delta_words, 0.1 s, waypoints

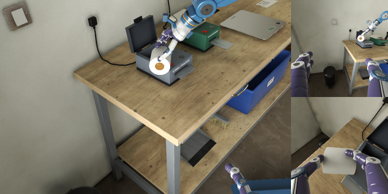R 17 577 931, -64 77 8, 3 -8 100, 64, tips 0 -47 145, 12 21 144, -12 47 147. L 93 551 333, -58 18 80, 81 4 58, 126, tips 0 75 145, 12 -74 147, -12 -74 147. Camera 1680, -5 66 75, 100 7 0

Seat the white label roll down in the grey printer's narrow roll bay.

R left 6 up 8 away 85 cw 21 close 14t500520498i500500500m500473497 L left 1 tipaway 0
